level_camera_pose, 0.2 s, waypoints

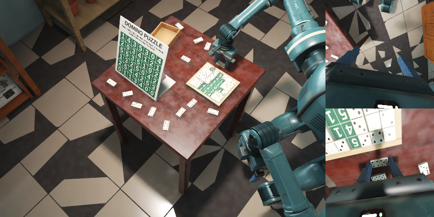R 245 1142 920, 0 100 0, -75 0 66, 47. L 239 920 325, 0 100 0, 18 0 -98, 110. Base. Camera 1879, -4 86 50, 100 4 0
R561786480500600500425500566047 L560730331500600500518500402110 B500500500

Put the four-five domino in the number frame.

R560777477500600500442500582037 B500499500
